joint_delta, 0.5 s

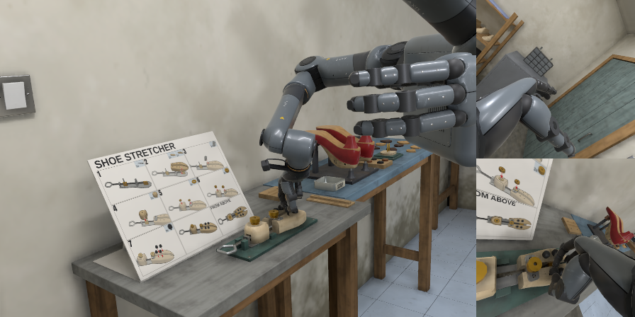R joints 66 69 -88 119 -119 99 -25, 387 -251 59, -1 3 -100, 6 -100 -3, 4, tips 16 31 108, 25 58 110, 6 45 63, -14 43 56. L joints 131 20 108 144 -45 -112 -36, 375 424 430, 88 -48 -5, -48 -88 1, 96, tips 17 13 122, 29 -106 123, 6 -107 125, -18 -107 121. Torso joints 693. Base. Camera 532 894 465, -1 -98 -22, -100 3 -6

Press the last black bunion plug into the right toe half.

R499500500500499499500496t502509496i499491495m500500500r500499501 Lm500500500 B500500500
